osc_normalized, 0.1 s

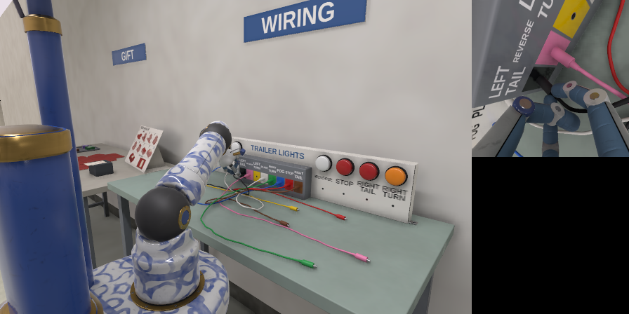R 737 334 60, 65 -10 -75, -74 13 -66, 15, tips 0 26 111, 8 6 144, -9 6 144. Base. Camera -279 -465 426, 76 61 -22, 62 -78 -1

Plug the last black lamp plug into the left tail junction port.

[-0.010, 0.000, -0.002, 0.000, 0.000, 0.000, 0.83, 0.000, 0.000, 0.000, 0.000, 0.000, 0.000, 0.000, 0.000, 0.000, 0.000, 0.000, 0.000]
